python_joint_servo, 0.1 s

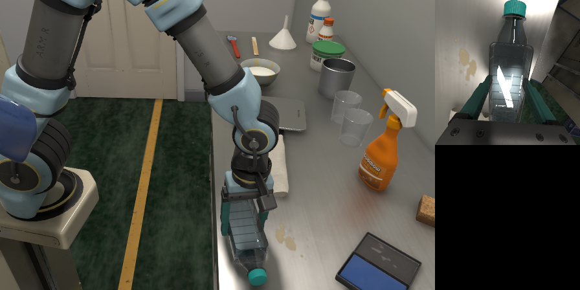R joints 79 18 -7 127 4 36 -109, 196 -525 20, 0 0 -100, -35 94 0, 62. Torso joints 640. Camera -289 -537 589, 79 12 -61, 18 -98 5
arm.servo_j([1.372, 0.307, -0.125, 2.219, 0.073, 0.621, -1.904])
arm.gripper.move(0.062)
torso.move(0.640)

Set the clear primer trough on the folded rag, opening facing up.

arm.servo_j([1.372, 0.307, -0.125, 2.218, 0.072, 0.623, -1.903])
arm.gripper.move(0.060)
